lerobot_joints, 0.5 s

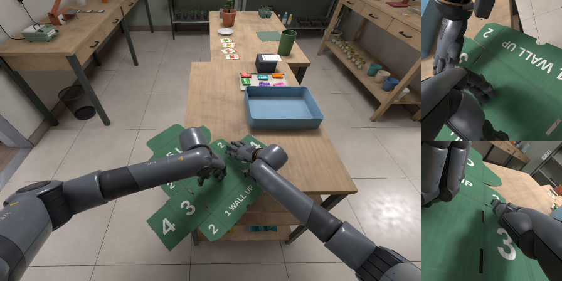R joints 15 30 -39 92 20 -46 20, 587 -129 762, 7 3 -100, 91 41 7, 28, tips 58 103 74, 33 143 96, 6 153 100, -22 144 97. L joints 42 34 -65 102 48 -67 13, 490 4 809, -16 25 -95, -50 81 30, 60, tips 16 -8 123, 27 -84 124, 6 -85 124, -16 -85 121. Torso joints 686. Base. Head 0 49. Camera 128 0 1438, 66 0 -75, 0 -100 0
{"right_j1.pos": 15.4, "right_j2.pos": 29.7, "right_j3.pos": -38.5, "right_j4.pos": 92.0, "right_j5.pos": 20.1, "right_j6.pos": -46.1, "right_j7.pos": 19.6, "right_grip.pos": 30, "right_thumb_x.pos": 58.2, "right_thumb_y.pos": 103.1, "right_thumb_z.pos": 74.0, "right_index_x.pos": 33.3, "right_index_y.pos": 142.9, "right_index_z.pos": 96.4, "right_middle_x.pos": 5.6, "right_middle_y.pos": 153.3, "right_middle_z.pos": 100.3, "right_ring_x.pos": -21.9, "right_ring_y.pos": 144.2, "right_ring_z.pos": 96.6, "left_j1.pos": 42.3, "left_j2.pos": 34.3, "left_j3.pos": -65.4, "left_j4.pos": 101.6, "left_j5.pos": 48.2, "left_j6.pos": -67.4, "left_j7.pos": 12.5, "left_grip.pos": 62, "left_thumb_x.pos": 16.3, "left_thumb_y.pos": -8.4, "left_thumb_z.pos": 123.4, "left_index_x.pos": 27.0, "left_index_y.pos": -84.3, "left_index_z.pos": 124.3, "left_middle_x.pos": 5.6, "left_middle_y.pos": -85.0, "left_middle_z.pos": 124.4, "left_ring_x.pos": -16.0, "left_ring_y.pos": -85.0, "left_ring_z.pos": 121.2, "t1.pos": 686.2, "forward.pos": 0.0, "left.pos": 0.0, "turn_left.pos": 0.0, "pan.pos": 0.0, "tilt.pos": 48.7}

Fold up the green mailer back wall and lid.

{"right_j1.pos": 13.2, "right_j2.pos": 32.9, "right_j3.pos": -38.1, "right_j4.pos": 94.9, "right_j5.pos": 23.0, "right_j6.pos": -46.0, "right_j7.pos": 17.7, "right_grip.pos": 29, "right_thumb_x.pos": 58.4, "right_thumb_y.pos": 103.7, "right_thumb_z.pos": 74.2, "right_index_x.pos": 33.7, "right_index_y.pos": 142.9, "right_index_z.pos": 96.5, "right_middle_x.pos": 5.6, "right_middle_y.pos": 153.5, "right_middle_z.pos": 100.9, "right_ring_x.pos": -21.9, "right_ring_y.pos": 143.5, "right_ring_z.pos": 98.2, "left_j1.pos": 42.5, "left_j2.pos": 33.9, "left_j3.pos": -65.6, "left_j4.pos": 101.0, "left_j5.pos": 48.4, "left_j6.pos": -67.5, "left_j7.pos": 12.4, "left_grip.pos": 63, "left_thumb_x.pos": 16.4, "left_thumb_y.pos": -8.1, "left_thumb_z.pos": 123.4, "left_index_x.pos": 26.9, "left_index_y.pos": -86.4, "left_index_z.pos": 125.1, "left_middle_x.pos": 5.6, "left_middle_y.pos": -85.2, "left_middle_z.pos": 124.4, "left_ring_x.pos": -15.7, "left_ring_y.pos": -85.2, "left_ring_z.pos": 121.2, "t1.pos": 685.9, "forward.pos": 0.2, "left.pos": 0.0, "turn_left.pos": 0.0, "pan.pos": 0.0, "tilt.pos": 48.7}
